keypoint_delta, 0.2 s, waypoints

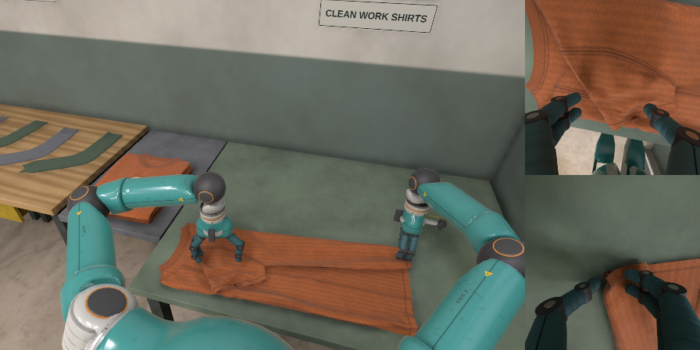R 406 761 655, -1 100 -7, -28 -7 -96, 33, tips 0 -26 145, 12 25 146, -12 25 147. L -116 714 590, 1 100 0, 100 -1 -8, 88, tips 0 53 145, 12 -52 147, -12 -52 147. Base. Camera 787, 0 60 80, 100 0 0

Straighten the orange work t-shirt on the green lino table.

R499480500500499498502500507t500500500i500500500m500500500 L494498515502500500494499503t500500500i500500500m500500500
